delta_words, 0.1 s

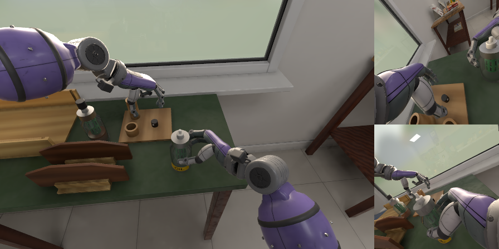R -13 411 293, -89 45 3, 4 0 100, 53, tips 15 12 124, 22 79 125, 4 80 126, -12 77 121. L -123 374 426, 0 100 0, -82 0 -58, 67, tips 15 -6 124, 24 -88 126, 6 -88 126, -10 -41 66. Base. Camera 483, 0 73 69, 100 0 0

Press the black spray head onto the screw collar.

R down 2 tipaway 0 close 15t500542487i499479496m500489498r501495499 L left 6 down 18 away 9 ccw 9 close 1t500500500i500500500m500500500r500500500 B500500500
